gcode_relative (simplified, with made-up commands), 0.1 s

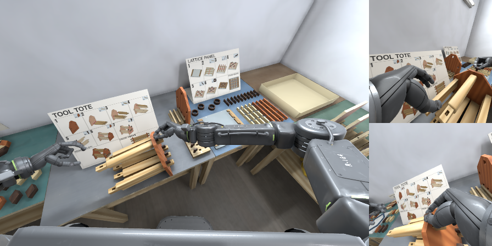R 420 120 229, -32 87 -38, 95 31 -9, 0, tips 11 32 104, 14 45 105, 6 37 54, -8 35 48, -18 34 44. L 332 383 226, 14 -74 -66, -99 -5 -15, 39, tips 13 -13 104, 20 -65 106, 5 -65 105, -8 -34 55, -18 -33 50. Base. Camera 128 3 671, 63 1 -78, 2 -100 0

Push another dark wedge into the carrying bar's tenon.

T1 G91 G1 X0.6 Y-0.9 Z-4.8 A0.7 B0.3 C0.0 S0.4
